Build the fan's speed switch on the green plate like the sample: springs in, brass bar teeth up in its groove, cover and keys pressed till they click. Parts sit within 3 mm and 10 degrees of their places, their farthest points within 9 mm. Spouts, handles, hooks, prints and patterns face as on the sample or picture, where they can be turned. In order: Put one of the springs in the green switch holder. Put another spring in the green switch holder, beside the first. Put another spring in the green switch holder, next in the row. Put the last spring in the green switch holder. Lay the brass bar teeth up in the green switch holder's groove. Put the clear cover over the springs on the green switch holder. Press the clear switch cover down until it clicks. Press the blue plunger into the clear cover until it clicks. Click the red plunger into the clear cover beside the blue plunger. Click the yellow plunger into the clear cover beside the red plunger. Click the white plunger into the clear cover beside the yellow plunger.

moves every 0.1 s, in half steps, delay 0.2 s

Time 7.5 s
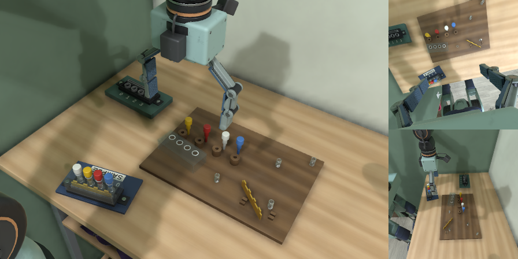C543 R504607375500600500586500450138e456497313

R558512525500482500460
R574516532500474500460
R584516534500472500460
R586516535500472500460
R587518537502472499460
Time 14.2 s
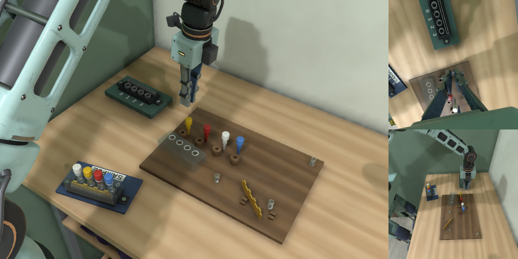C543 R500646434491599506557500583009e482529361

R413500560504500505500
R414502558504500505500
R414504558
R417506556503500503500
R429510549504500505500
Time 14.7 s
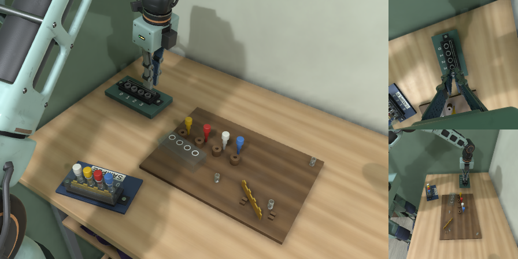C543 R476646450487599509557500582009e473533369

R451514533
R475512517
R490506508
hold
hold
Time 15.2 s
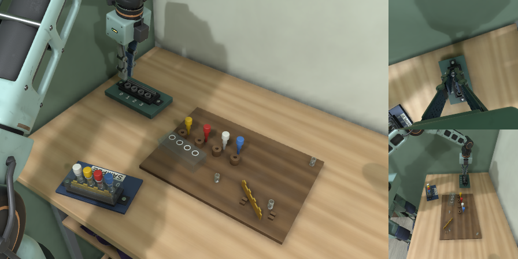C543 R460649461485598510557500582009e466540376

hold
hold
R506502493
R511506489
hold
hold
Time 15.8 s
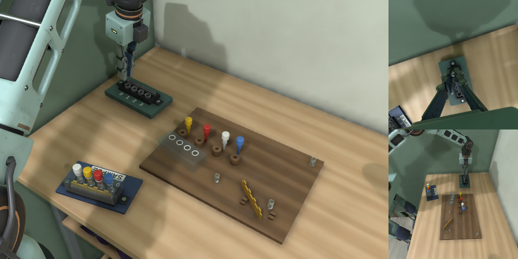C543 R460649461485598511557500582009e466540376

R500500500
hold
hold
hold
R500514500
R500526500
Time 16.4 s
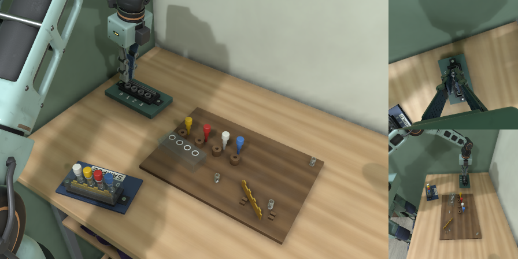C543 R461650460484598511557500582009e467540375

R500528500
R502520499
R502512499498500496500
R502512499495500493500
R500514500491500489500
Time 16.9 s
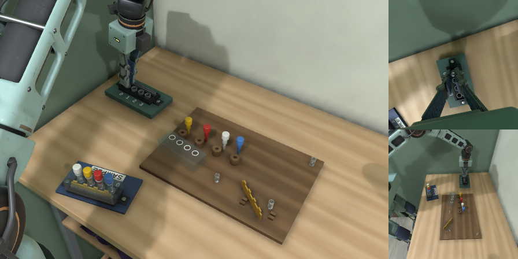C543 R461654460484598511557500582009e467542377

R498514501487500484500
R497516503486500482500
R497516503489500485500
R498518501494500492500
R498518501
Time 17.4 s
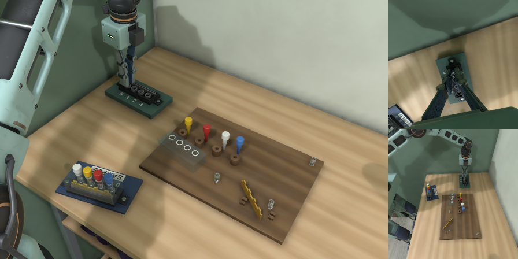C543 R460654460496600503557500582009e459546380

hold
hold
R501508497504500509500
R502500495510500518500e529472481
R504496494513500521500
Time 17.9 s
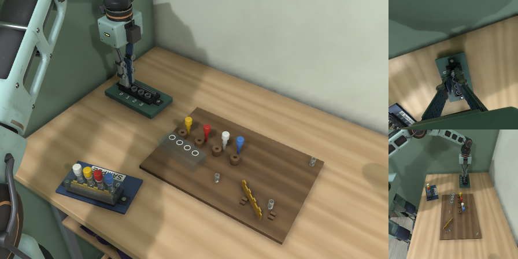C543 R460654461500600501557500582009e457547381

R503496497514500518500
R502502499509500511500
R500512500502500506500
R500512500497500499500
R503512501495500493500
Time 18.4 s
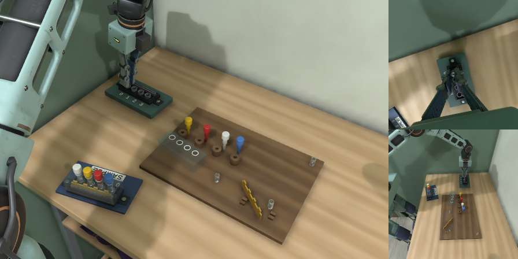C543 R461654459485598511556500583009e466541376

R501514502491500489500
R499514503489500483500
R497514503489498483500
R495514504489498485500
hold
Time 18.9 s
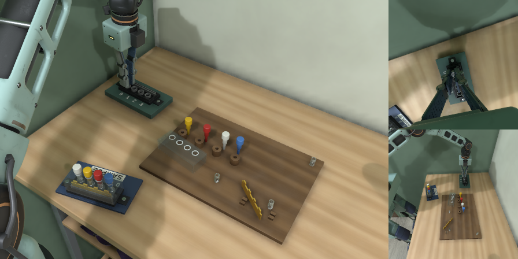C543 R461654460495600504557500582009e460544379

hold
hold
R499508503
R499504503498500501500
R499502503
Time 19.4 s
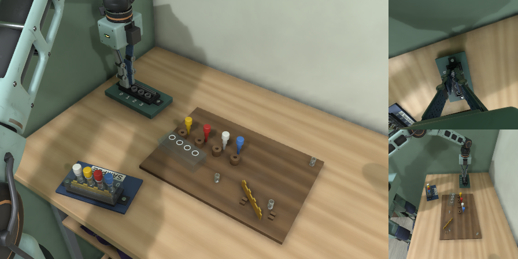C543 R460654460500600501556499583009e456547381

hold
hold
R498504501
hold
R498506501
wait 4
R496506502
R499506503
hold
R501506502
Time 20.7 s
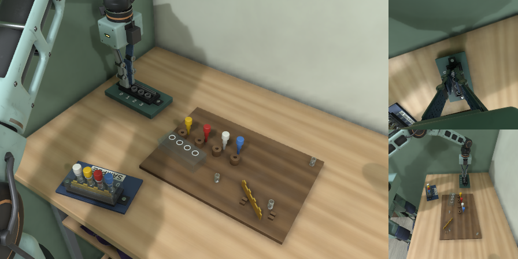C543 R460654460500600500556500583009e456547381

hold
R500506500
R502506499
R499506498
hold
R498506496
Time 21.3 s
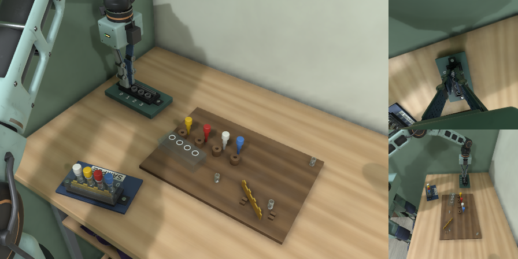C543 R460654460500600500556500583009e456547381

R497506497
R496506500
hold
R496508500
R494506500
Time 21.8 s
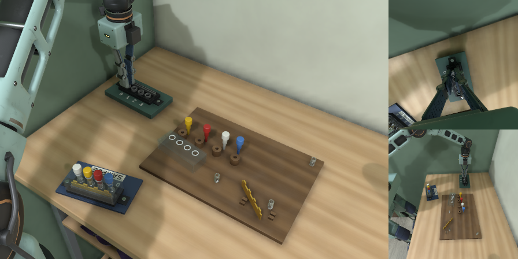C543 R460654460500600501556500583009e456547381

R495506504
hold
hold
R496506506
R497506508
R499506507
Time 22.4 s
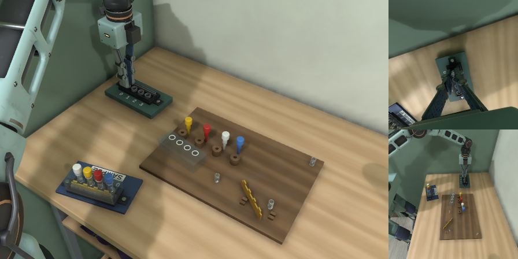C543 R460654460500600500556500583009e456548381

R500506506
R502506504
R501506502
R502506499
hold
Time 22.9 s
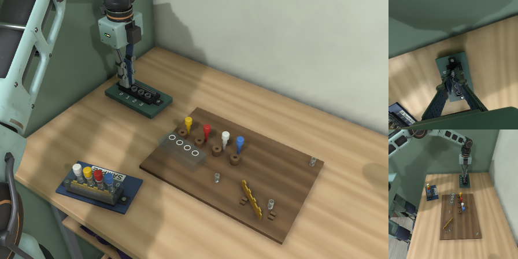C543 R460654460499600500556501583009e456548381

R501506497
R503506497500498500500
hold
hold
R502506495
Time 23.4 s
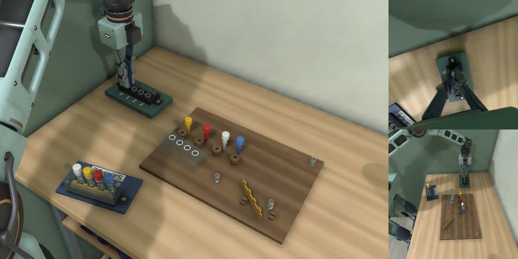C543 R460654460500600501556500583009e456547381

R504506494
hold
R503506492
hold
R502506490
R500508489
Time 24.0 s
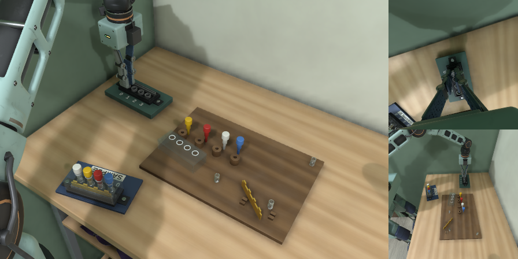C543 R460654460499600501555499583009e456546380

R499508487
hold
R499510492497500499500
R500510494
R498510496498500501500
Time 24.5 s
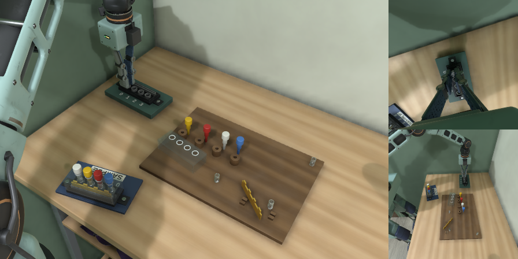C543 R460654460500600502555498583009e456545380

R499508498
R499504498
R500504500
hold
R498504501500502500500
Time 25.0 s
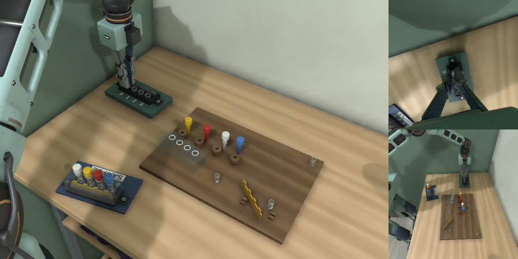C543 R460654460500600502555498583009e456545380

R494506507
R493506509
hold
R495506509
hold
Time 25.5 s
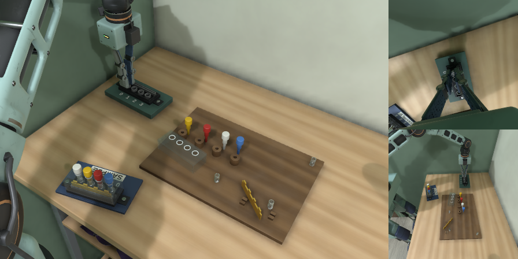C543 R460654460501600502556498583009e456546381

R498504505
R497504503
R498504501500500500500
R498502501
R499500498
R499498498
hold
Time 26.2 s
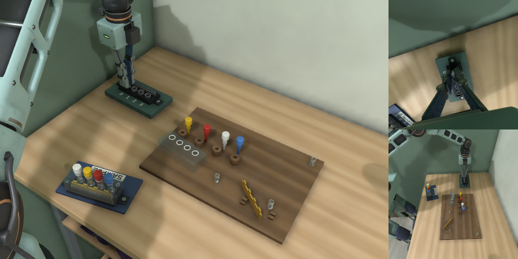C543 R460654460501600502556498583009e456546381

R499502498
R499506498
R499508498
R500508500
hold
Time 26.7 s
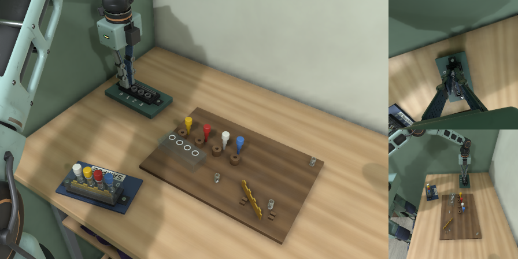C543 R460654460501600502556498583009e456545380

hold
R502508499
R503508501
R505506502
R507506501
hold
R512506502
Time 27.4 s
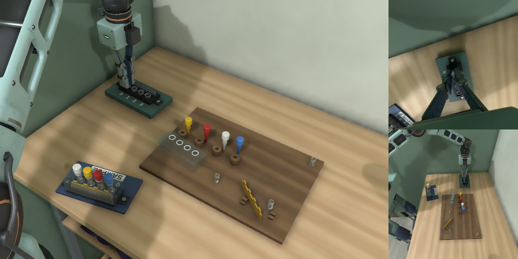C543 R460654460501600502556498583009e456546381

R514506503
R513506501
R514506498
R516506496
R514506496
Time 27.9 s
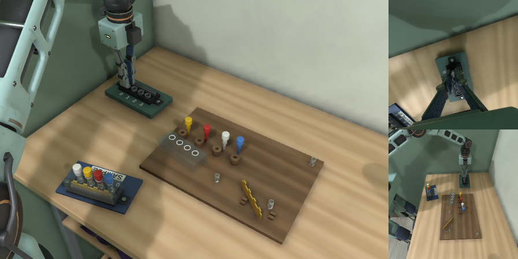C543 R461654460500600501556499583009e457546381

R511502495
R507500497
R506500498
R504502498499502498500
R504504498
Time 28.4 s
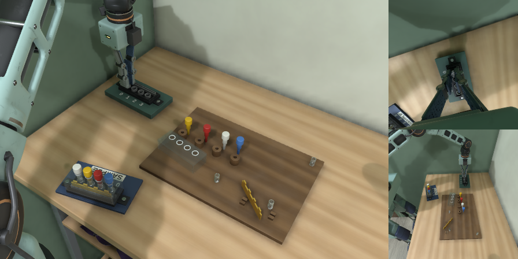C543 R461654460499600502556499583009e457545380

R504508498
hold
hold
hold
hold
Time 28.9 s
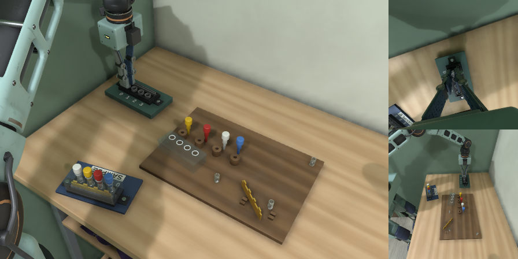C543 R461654460500600502557498582009e456546380

R502508499
hold
R504506498
R503506497
R504506494
R503508492
hold
R502508490
R501508487
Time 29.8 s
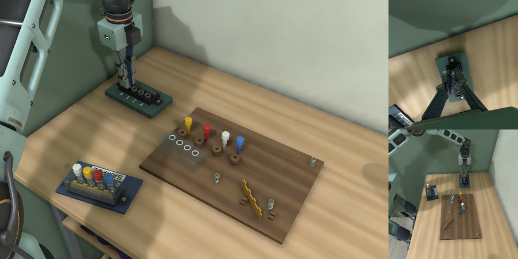C543 R461654460500600503557497582009e456545380

R500508485
R500506485
R501504487
R501502491
R500500496
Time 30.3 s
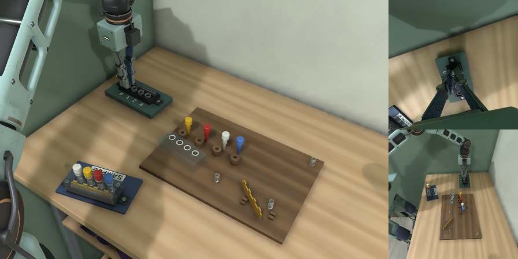C543 R460654460500600504557497582009e456544379

R501502497
R501506497
hold
R501508497
R502508499
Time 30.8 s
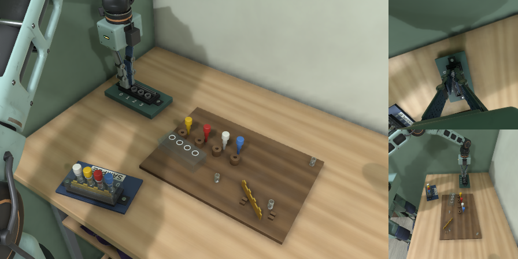C543 R460654459500600502557498582009e456545380

R502508499498502501500
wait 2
R500506500
R499506498
R499508498
R497508499
R493506499
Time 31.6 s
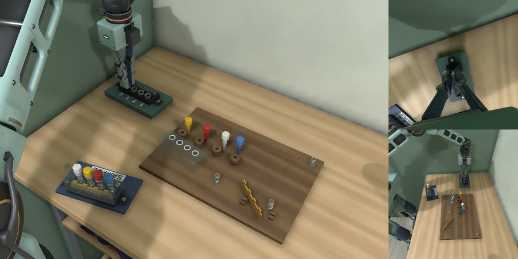C543 R460654459500600502557498582009e456545380

hold
R492508501
R489508500498500501500
R487508501
R486506504
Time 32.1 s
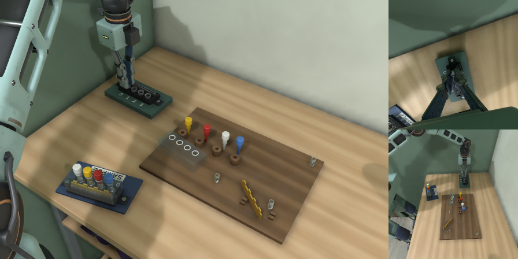C543 R460654459501600502558498582009e456545380

R483506507
R484506504
R486502504
R490500502
R492500501
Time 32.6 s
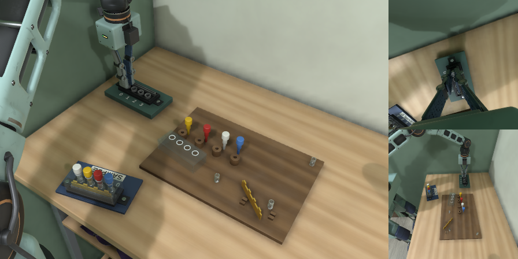C543 R460654460502600501558498582009e455546381

R496502500
R496504500
R496506500
hold
R497506499
